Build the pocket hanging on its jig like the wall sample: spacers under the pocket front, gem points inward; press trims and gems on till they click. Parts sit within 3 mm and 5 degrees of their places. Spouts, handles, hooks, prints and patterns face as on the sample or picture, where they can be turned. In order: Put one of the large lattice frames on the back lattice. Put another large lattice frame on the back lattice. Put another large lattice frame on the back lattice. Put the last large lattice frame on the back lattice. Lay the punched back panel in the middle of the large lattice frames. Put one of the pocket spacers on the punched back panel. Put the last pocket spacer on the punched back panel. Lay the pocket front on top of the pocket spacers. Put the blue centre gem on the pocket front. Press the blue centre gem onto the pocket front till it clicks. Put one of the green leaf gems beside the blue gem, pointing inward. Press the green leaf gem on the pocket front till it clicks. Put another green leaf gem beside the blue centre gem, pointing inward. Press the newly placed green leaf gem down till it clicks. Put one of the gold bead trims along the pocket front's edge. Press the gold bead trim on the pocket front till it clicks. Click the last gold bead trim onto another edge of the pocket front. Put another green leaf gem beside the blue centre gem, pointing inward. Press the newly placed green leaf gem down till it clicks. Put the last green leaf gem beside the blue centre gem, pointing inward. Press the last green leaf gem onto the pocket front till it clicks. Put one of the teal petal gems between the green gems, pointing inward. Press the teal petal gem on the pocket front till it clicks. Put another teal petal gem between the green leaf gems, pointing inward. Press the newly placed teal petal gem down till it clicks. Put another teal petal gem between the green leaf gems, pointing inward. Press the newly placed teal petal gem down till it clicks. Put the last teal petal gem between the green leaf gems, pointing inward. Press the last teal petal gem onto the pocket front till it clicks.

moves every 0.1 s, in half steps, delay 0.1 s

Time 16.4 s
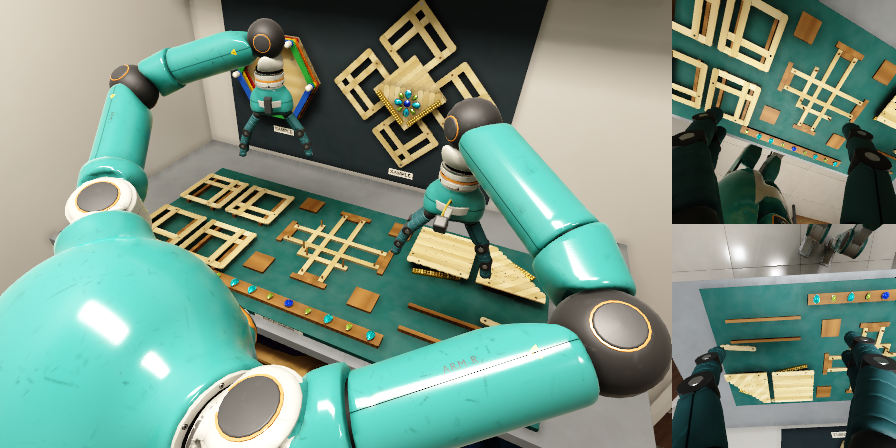C537 R548615378500600500409500542126t500425646i512574647m488574647e565575307 L466607461501600500600499499126t500575645i512426647m488426647e396574460

L396512546501438501500
L396510546501440501500
L397510547500442500500
L397512547500444500500
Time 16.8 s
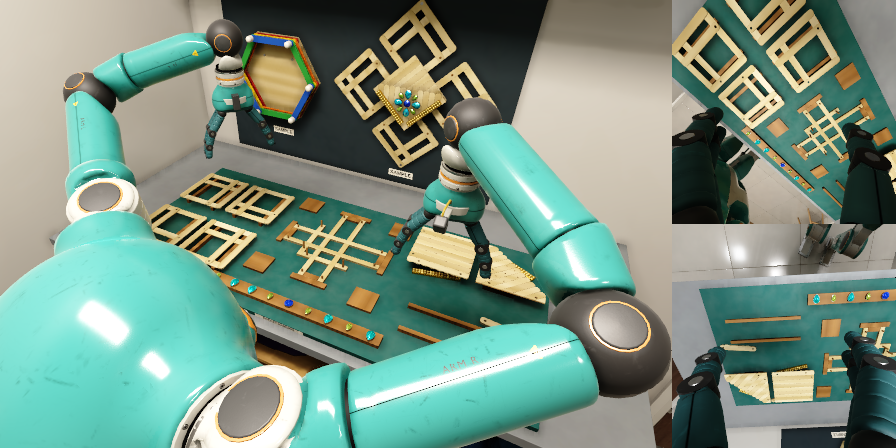C537 R548615378500600500409500542126t500425646i512574647m488574647e565575307 L446610470500600500592500539126t500575645i512426647m488426647e375577453

L397512547500448503500
L398510546500450503500
L400510544500456500500
L401510543500462500500e459508465
